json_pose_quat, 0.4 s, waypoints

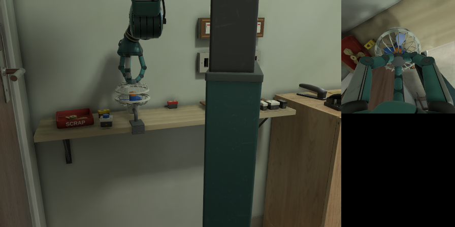R 276 -408 162, -1 1 -100, -91 41 1, 25, tips 0 -20 151, 18 10 152, -19 11 152. Base. Camera -126 700 365, 21 -94 -28, -98 -21 -1
{"arm": {"position": [0.276, -0.408, 0.162], "rotation": [0.003, 0.544, -0.839, -0.005], "gripper": 0.025, "thumb": [0.000, -0.020, 0.151], "index": [0.018, 0.010, 0.152], "middle": [-0.019, 0.011, 0.152]}, "base": [0.000, 0.000, 0.000]}

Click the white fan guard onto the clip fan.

{"arm": {"position": [0.278, -0.407, 0.149], "rotation": [0.001, 0.544, -0.839, -0.001], "thumb": [0.000, 0.013, 0.130], "index": [-0.022, -0.012, 0.117], "middle": [0.022, -0.013, 0.117]}}
